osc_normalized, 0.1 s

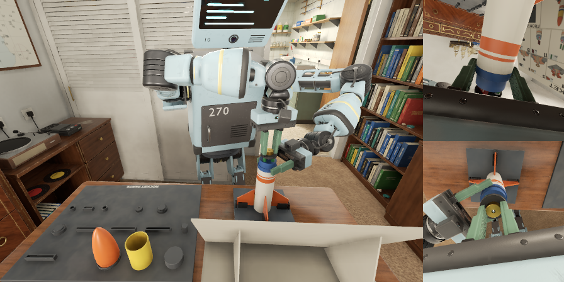R 470 -2 243, 0 1 -100, -3 -100 -1, 24. L 469 -1 187, 18 -97 -17, 98 18 0, 55. Base. Camera 910 -275 521, -87 20 -45, 23 97 -2

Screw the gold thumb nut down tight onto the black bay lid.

[0.000, 0.000, 0.000, -0.003, -0.001, -0.338, 0.60, 0.000, 0.000, 0.000, 0.000, 0.000, 0.000, 0.10, 0.000, 0.000, 0.000]
